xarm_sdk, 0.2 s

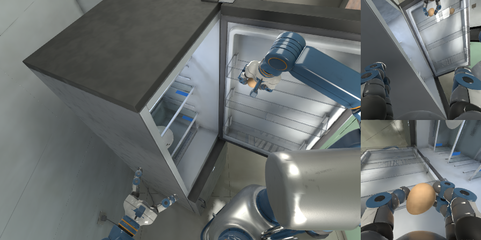R 335 -287 634, 40 -22 -89, 90 29 33, 36, tips 0 -30 115, 15 29 117, -16 29 117. L 327 202 533, 32 -94 -11, -89 -26 -36, 115, tips 0 72 116, 15 -71 117, -15 -71 117. Camera 71 181 1168, 51 -27 -82, -64 -75 -15
right.set_servo_cartesian([334.6, -286.6, 634.1, 159.6, 18.3, 101.5])
right.set_gripper_position(268)
right.move_thumb(0.0, -29.6, 115.4)
right.move_index(15.2, 29.2, 116.8)
right.move_middle(-15.6, 29.1, 117.0)
left.set_servo_cartesian([326.8, 202.3, 533.0, -107.5, -67.6, -144.8])
left.set_gripper_position(850)
left.move_thumb(0.0, 72.0, 115.6)
left.move_index(15.2, -70.7, 117.3)
left.move_middle(-15.2, -70.7, 117.3)

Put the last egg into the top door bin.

right.set_servo_cartesian([316.2, -325.3, 666.1, 164.9, 25.4, 104.6])
right.set_gripper_position(159)
right.move_thumb(0.0, -25.2, 114.1)
right.move_index(14.0, 25.6, 115.8)
right.move_middle(-13.8, 24.4, 115.3)
left.set_servo_cartesian([327.2, 202.3, 532.9, -107.6, -67.6, -144.7])
